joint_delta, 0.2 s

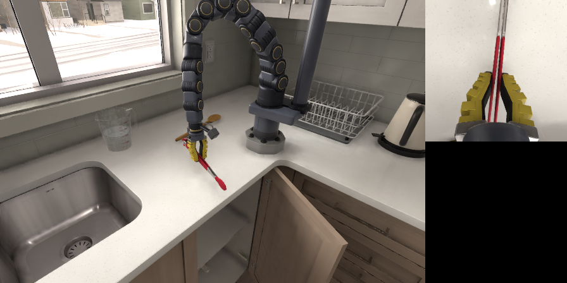R joints 19 14 15 32 -50 5 -60, 315 -93 984, 7 17 -98, 93 -35 0, 6. Camera 829 341 1441, -69 -51 -51, -60 80 2

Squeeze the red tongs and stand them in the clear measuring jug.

R452480474488530535540501
